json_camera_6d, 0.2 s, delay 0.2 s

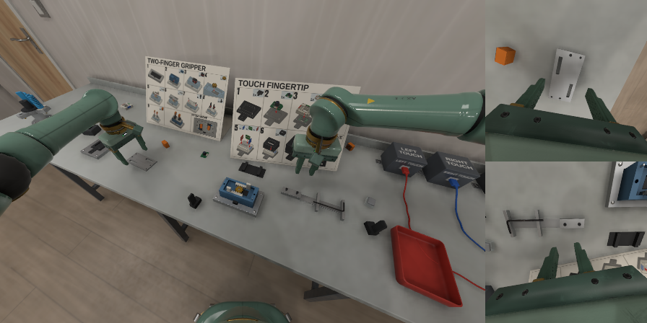R 194 27 512, 0 67 74, -99 -13 11, 31. L -419 -28 638, -1 67 74, -44 67 -60, 78. Base. Head 0 48. Camera 503, 0 -67 -75
{"right": {"position": [0.194, 0.027, 0.512], "rotation": [-0.172, 0.734, -0.658, -0.985, -0.129, 0.113], "gripper": 0.031}, "left": {"position": [-0.419, -0.028, 0.638], "rotation": [0.898, 0.334, -0.287, -0.440, 0.665, -0.603], "gripper": 0.078}, "base": [0.000, 0.000, 0.000], "head": [-0.001, 0.840]}

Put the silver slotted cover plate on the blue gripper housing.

{"right": {"position": [0.194, 0.027, 0.512], "rotation": [-0.172, 0.734, -0.657, -0.985, -0.129, 0.113], "gripper": 0.031}, "left": {"position": [-0.413, -0.015, 0.655], "rotation": [0.894, 0.334, -0.297, -0.447, 0.665, -0.598], "gripper": 0.078}, "base": [0.000, 0.000, 0.000], "head": [0.000, 0.841]}
